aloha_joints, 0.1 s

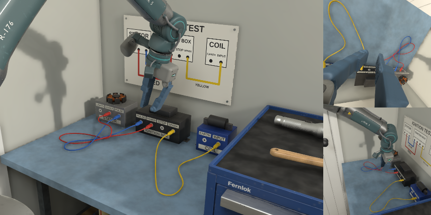R joints 1 36 88 19 58 -14, 631 63 994, -2 27 -96, -5 96 27, 24. Torso joints 182. Base. Camera -113 -529 1351, 76 54 -36, 59 -81 3
[0.009, 0.627, 1.542, 0.328, 1.016, -0.245, 0.27, 0.182, 0.000, 0.000, 0.000]

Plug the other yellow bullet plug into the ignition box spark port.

done
